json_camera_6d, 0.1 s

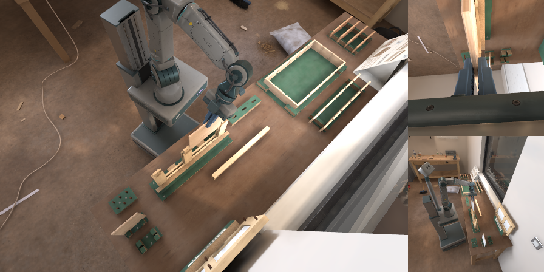R 13 -48 793, -43 64 64, 67 70 -26, 6. Base. Camera 1041, 5 -39 -92
{"arm": {"position": [0.013, -0.048, 0.793], "rotation": [0.610, -0.318, 0.726, 0.668, 0.699, -0.256], "gripper": 0.006}, "base": [0.000, 0.000, 0.000]}

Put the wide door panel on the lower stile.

{"arm": {"position": [0.011, -0.030, 0.836], "rotation": [0.609, -0.319, 0.726, 0.669, 0.699, -0.254], "gripper": 0.000}, "base": [0.000, 0.000, 0.000]}
